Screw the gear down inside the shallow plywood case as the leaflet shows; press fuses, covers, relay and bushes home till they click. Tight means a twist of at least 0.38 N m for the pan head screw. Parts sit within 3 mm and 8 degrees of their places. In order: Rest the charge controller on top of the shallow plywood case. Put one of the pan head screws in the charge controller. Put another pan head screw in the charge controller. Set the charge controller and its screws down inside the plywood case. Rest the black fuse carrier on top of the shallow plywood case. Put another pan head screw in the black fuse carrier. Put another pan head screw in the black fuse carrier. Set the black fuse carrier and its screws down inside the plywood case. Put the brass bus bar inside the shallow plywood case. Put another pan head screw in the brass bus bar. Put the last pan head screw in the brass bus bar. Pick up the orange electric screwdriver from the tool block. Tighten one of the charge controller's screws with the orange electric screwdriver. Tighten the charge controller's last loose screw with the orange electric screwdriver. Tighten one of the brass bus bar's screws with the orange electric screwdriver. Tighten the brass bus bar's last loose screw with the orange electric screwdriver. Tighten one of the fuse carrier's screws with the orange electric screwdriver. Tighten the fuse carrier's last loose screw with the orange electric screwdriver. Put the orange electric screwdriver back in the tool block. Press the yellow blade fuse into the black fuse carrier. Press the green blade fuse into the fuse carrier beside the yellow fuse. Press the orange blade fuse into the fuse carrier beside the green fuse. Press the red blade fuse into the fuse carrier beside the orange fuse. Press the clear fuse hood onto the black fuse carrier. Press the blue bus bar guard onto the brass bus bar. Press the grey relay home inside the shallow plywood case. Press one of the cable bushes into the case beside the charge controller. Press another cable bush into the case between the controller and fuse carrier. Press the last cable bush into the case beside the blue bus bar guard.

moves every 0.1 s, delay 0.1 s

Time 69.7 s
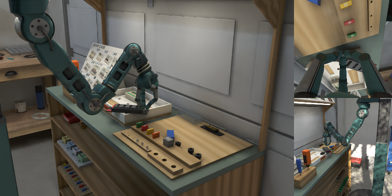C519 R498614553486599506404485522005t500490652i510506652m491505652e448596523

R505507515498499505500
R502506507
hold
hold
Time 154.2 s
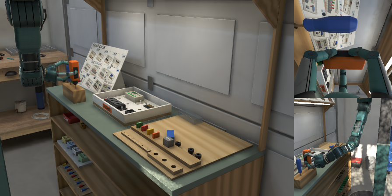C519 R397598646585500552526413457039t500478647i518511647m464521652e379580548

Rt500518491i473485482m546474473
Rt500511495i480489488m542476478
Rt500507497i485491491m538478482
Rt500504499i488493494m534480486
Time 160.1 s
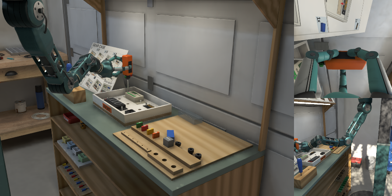C519 R470592646582499557527412460041t500478647i519511648m463522653e411586543

R500511499t500505499i488493495m531482487
R500511499t500503499i489494496m530483488
R500511499t500502499i491495496m529483488
R500511499t500500501i493496497m527484490
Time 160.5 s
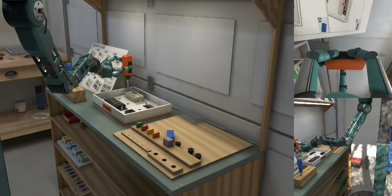C519 R469592646582499557527412460041t500479647i519511648m463522653e411586543

R500511499t500499501i495497498m525486491
R500512499t500498501
Rt500497501i496498499m523487492
Ri497498499
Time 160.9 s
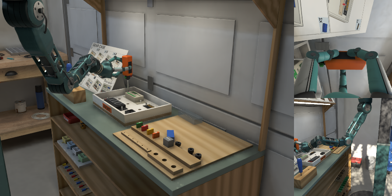C519 R469592646582499557527412460041t500478647i519511648m462522654e411586543

R500512499
Rt500500501i494496498m526485491
Rt500503499i491495496m529483489
R500511499t500504498i489494495m531482487
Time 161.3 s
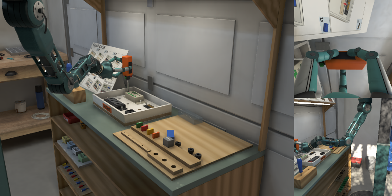C519 R469593646582499557527412460042t500478648i519511648m463522654e411586543

R500511499t500503499i490494496m529483488
R500512499i491495496
Ri490494496m530483488
hold
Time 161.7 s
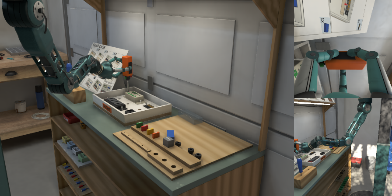C519 R469593646582499557526412460041t500478647i519511648m463522653e411586543

R500512499m529483488
Ri491495496m529483489
R500512499t500502499m528484489
R500512499t500501500i492495497
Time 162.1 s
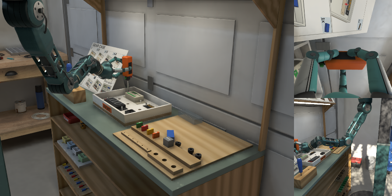C519 R469594646582499557527412460041t500478647i519511648m462522654e411586543

hold
Rt500502500m529483489
Ri491495496
R500511499m528484489
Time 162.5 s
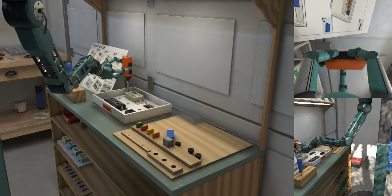C519 R469594646582499557527412460041t500478648i519511648m462522654e411586543

Rt500501500i492496497m527484490
Ri493496497m526485490
hold
R500506499499501502500t500499500i494497498m526485491
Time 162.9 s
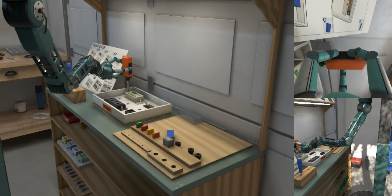C519 R469594646582499557527412461041t500478648i519511648m462522654e411586543

R500501499500500500500m525485491
R500498499500497500500
R500497498501493500500t500502500i492495497m528484489
R500497497501491500500t500504499i490494496m530482488
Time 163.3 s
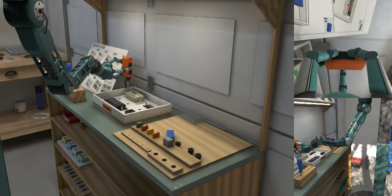C519 R469594646578500563529412463042t500478648i519511647m462522654e412588540

R500497497501490501500
R500490498501493501500
R500481499t500502499i492495496m529483489
R502470496502502499500t500501500i494497497m527484490
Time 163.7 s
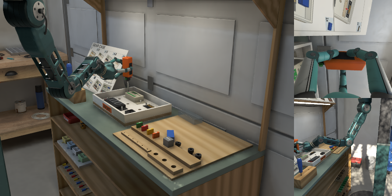C519 R469592645571501571534412467040t500478648i518510648m463522653e414589537

R506462490501505499500t500499500i496498498m525486491
R512473478499508500500t500498501i497498499m523487493
R521480469500512499500t500498501i498499499m521488493
R527492464500515499500
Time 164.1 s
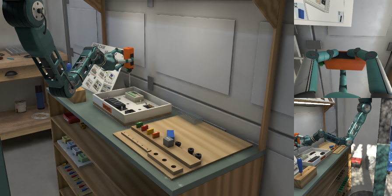C519 R475579637578499563529412463042t500477648i519511649m463521653e414589537

R528500462499516500500
R524507465499515500500t500499500i498499499
R520511470500512499500m520488494
R514515478500509499500
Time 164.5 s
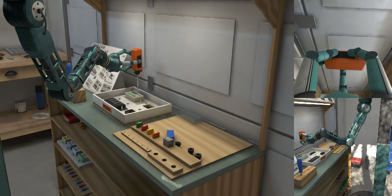C519 R486581622589499545521412458042t500476649i519511649m463521653e414591532

R509515487500506500500t500501500i496498498m523487493
R504511494t500503499i493496497m525486492
R501504498i493496496m526485491
R500501499m525485491
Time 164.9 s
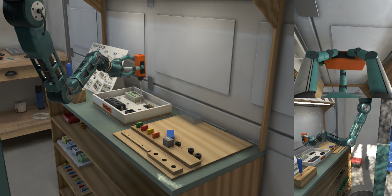C519 R488586618592500540519412457042t500477649i519511649m463521653e414592530

Rt500501499i494497497m524486492
Ri495497497m523487492
R499500500499500500500i495497498
R499501499498500502500t500503499i493496496m526485491
R499504499t500504498i491495495m528484489
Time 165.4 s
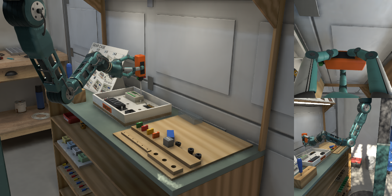C519 R488586618592500540519411458042t500476648i519511648m463521653e414592530

R500507499t500505498i490494495
R500509499
R500507500
R500507500
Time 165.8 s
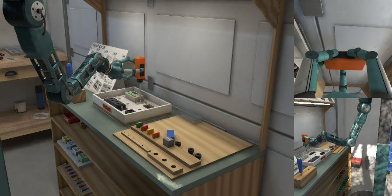C519 R488590618592502540520411458041t500477648i519511648m463521653e414592529

R500508500500500501500
R499509499500500502500
R499511499499500503500
R500512499
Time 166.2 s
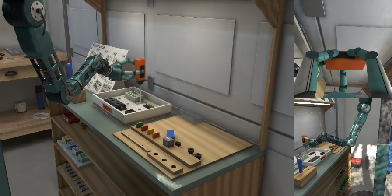C519 R488591618591502540520412458041t500477648i519511649m463521653e414592529

Rt500503499i491495495m528484490
Rm527484490
Rt500502499i492495496
Ri493496497m526485491
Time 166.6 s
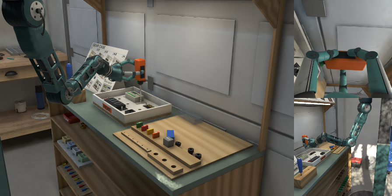C519 R488592618591502541521412458041t500478648i519511648m463521653e414592529

R500510499t500501500
hold
R500511500t500502499i492495496m527484490
hold
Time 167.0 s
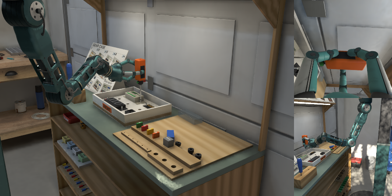C519 R488592618591502541521412458042t500478648i519511648m463521653e414592529

R500512499i492496497m527485490
Rt500503499i490494496m529483489
Rt500505498i488493494m532482487
R499512499
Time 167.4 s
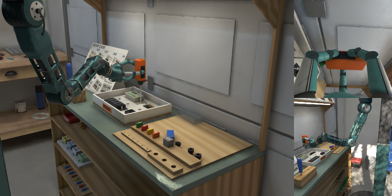C519 R488592618591502542521412458041t500478647i519511648m463522653e414592528

hold
R499512499
R500512499
R500512499
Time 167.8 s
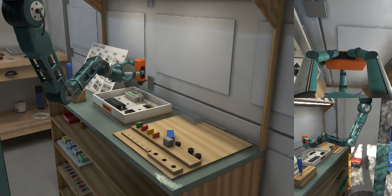C519 R488592618591502542521411459041t500479647i519511648m463522653e414592528

hold
R499512499
R499512499
hold
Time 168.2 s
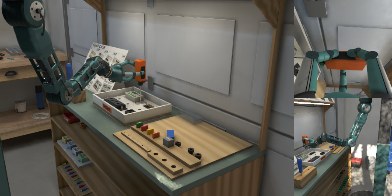C519 R488593618591502542521411459041t500479647i519511647m462522653e414592528

R500512499
R500512499
hold
R499512499
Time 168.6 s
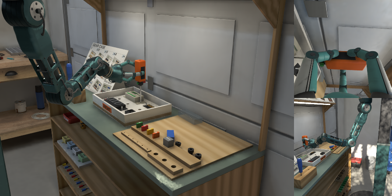C519 R488593618591502542521411459041t500479647i519511647m462522653e414592528

R499512499
R499512499
hold
R500512499
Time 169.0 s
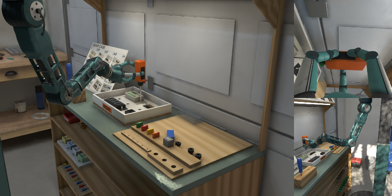C519 R488594618591502542521411459041t500479647i519511647m462522653e414592528

hold
R499512498
hold
R499512499
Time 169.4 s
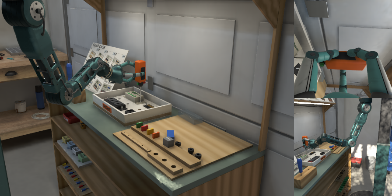C519 R488594618591502542521411459041t500479647i519511647m462522653e414593528

hold
hold
hold
hold
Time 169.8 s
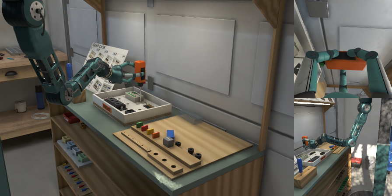C519 R488594618591502542521411459041t500479647i519511647m462522653e414593528

hold
hold
R500504499500501501500m533481486
R500499498500500500500t500507498i485491493m539477482
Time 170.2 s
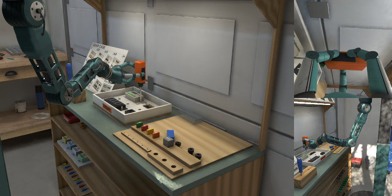C519 R488595618590502543521411459041t500480646i518510647m460523654e414593528

R500498497500497500500t500508497i484491492m540477481
R500497497500493500500
R500497496500491500500t500506498i487493494m537479484
R499495497500491500500t500503499i490494495m533481486
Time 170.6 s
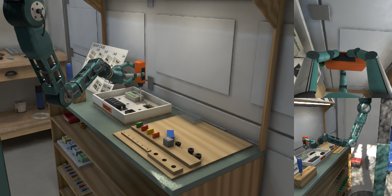C519 R488594618586503551525411462040t500480647i517510647m461522654e414594524

R499488498500494499500t500501500i493496497m530483489
R501482498500499499500t500498501i496498498m526485491
R506481493500508500500t500496501i498499499m524486493
R511484487500516500500t500495501i501500500m521488494
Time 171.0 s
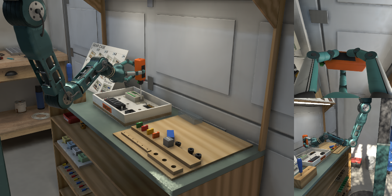C519 R488589616583502556527411463041t500478648i518510648m462522653e415594524

R513490484500520499500t500496501m520489494
R514496483499519499500t500501500i496498498m523487493
R511499486499515500500t500507497i489494494m529483489
R508499490500511500500t500510496i486492492m531482487
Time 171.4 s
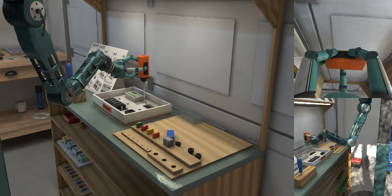C519 R494586609595502531516411458044t500475649i520512649m464521653e415592529

R504500495500506500500t500508497i486492493m531482488
Ri487493493m530483488
Ri488493494
Rt500506497m529483489
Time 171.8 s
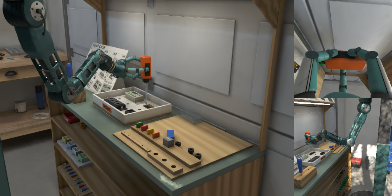C519 R496586607597503524513411457043t500476649i520512649m464521652e415592530

R500500499i489493494m528484489
R500505499501500500500t500506498
R500510499
R500511499501500501500
R500509499
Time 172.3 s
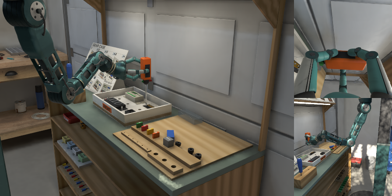C519 R496589607597503524513411456043t500476649i520512649m464521652e415592528

R499509500i489494495m528484490
R499509500500500501500t500505498i490494495m527484490
R499508500
R500510499500500502500t500504498i491495495m526485491
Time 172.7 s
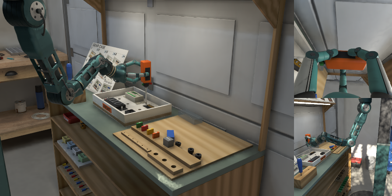C519 R496592607597503524514412455043t500476649i520512649m464521652e415592528

Rt500503499i491495496m525486492
R500510500499500503500i492495496
hold
hold
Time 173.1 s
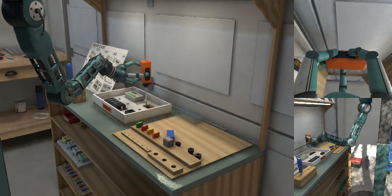C519 R496592607597503525514412455043t500476649i521512649m464521652e415592528

Rm524486492
hold
R501509499
R502510499t500502499i493496497m523487493
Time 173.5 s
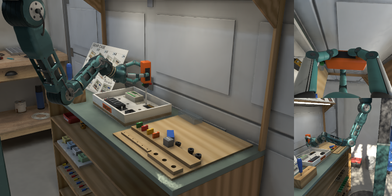C519 R496592607597504525515412455043t500476649i521512649m464521652e415592528

R502510499
R501510498
R501510498
R502510499t500503499i492495496m524486492
